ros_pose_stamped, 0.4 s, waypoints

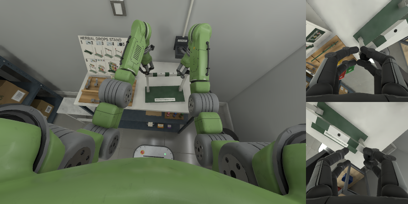R 593 -159 232, 1 1 -100, 67 -74 0, 34, tips 19 -27 147, 18 23 145, -18 25 145, -18 -26 147. L 598 94 228, 0 -1 -100, -59 -81 0, 2, tips 19 15 141, 18 -3 139, -18 -8 139, -18 7 139. Base. Head 4 63. Camera 95 6 791, 44 3 -90, 7 -100 0
right_pose: {position: {x: 0.5925, y: -0.1590, z: 0.2320}, orientation: {x: -0.933, y: -0.360, z: -0.007, w: 0.002}}
right_gripper: {position: 0.0335}
right_thumb: {thumb_x: 0.0187, thumb_y: -0.0268, thumb_z: 0.1471}
right_index: {index_x: 0.0184, index_y: 0.0227, index_z: 0.1453}
right_middle: {middle_x: -0.0184, middle_y: 0.0249, middle_z: 0.1454}
right_ring: {ring_x: -0.0184, ring_y: -0.0257, ring_z: 0.1466}
left_pose: {position: {x: 0.5982, y: 0.0942, z: 0.2276}, orientation: {x: 0.950, y: -0.311, z: 0.003, w: 0.003}}
left_gripper: {position: 0.0020}
left_thumb: {thumb_x: 0.0189, thumb_y: 0.0148, thumb_z: 0.1414}
left_index: {index_x: 0.0184, index_y: -0.0032, index_z: 0.1386}
left_middle: {middle_x: -0.0184, middle_y: -0.0077, middle_z: 0.1389}
left_ring: {ring_x: -0.0184, ring_y: 0.0071, ring_z: 0.1392}
base: {forward: 0.0000, left: 0.0000, turn_left: 0.000}
head: {pan: 0.072, tilt: 1.108}

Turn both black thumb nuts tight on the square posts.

right_pose: {position: {x: 0.5934, y: -0.1642, z: 0.2360}, orientation: {x: -0.935, y: -0.355, z: -0.001, w: -0.002}}
right_gripper: {position: 0.0464}
right_thumb: {thumb_x: 0.0187, thumb_y: -0.0262, thumb_z: 0.1471}
right_index: {index_x: 0.0184, index_y: 0.0377, index_z: 0.1492}
right_middle: {middle_x: -0.0184, middle_y: 0.0309, middle_z: 0.1474}
right_ring: {ring_x: -0.0184, ring_y: -0.0261, ring_z: 0.1470}
left_pose: {position: {x: 0.5984, y: 0.0947, z: 0.2343}, orientation: {x: 0.951, y: -0.310, z: 0.003, w: 0.002}}
left_gripper: {position: 0.0328}
left_thumb: {thumb_x: 0.0189, thumb_y: 0.0251, thumb_z: 0.1463}
left_index: {index_x: 0.0184, index_y: -0.0257, index_z: 0.1471}
left_middle: {middle_x: -0.0184, middle_y: -0.0253, middle_z: 0.1465}
left_ring: {ring_x: -0.0184, ring_y: 0.0257, ring_z: 0.1472}
base: {forward: -0.0001, left: 0.0001, turn_left: 0.001}
